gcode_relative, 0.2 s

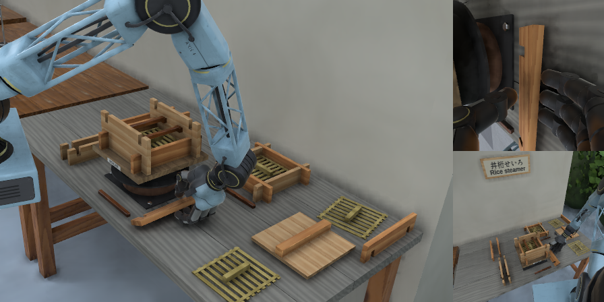R 564 6 41, -18 66 -73, 18 -70 -69, 29, tips 0 -28 175, 30 25 178, 0 25 178, -30 25 178. Base. Camera 79 -1117 847, 42 78 -46, 89 -44 6

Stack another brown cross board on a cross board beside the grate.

G91 G1 X0.0 Y0.0 Z0.0 A0.0 B0.0 C0.0 S21.7
M100 (thumb) 0.0 2.9 0.0
M100 (index) 0.0 -2.1 0.0
M100 (middle) 0.0 -2.1 0.0
M100 (ring) 0.0 -3.5 0.0
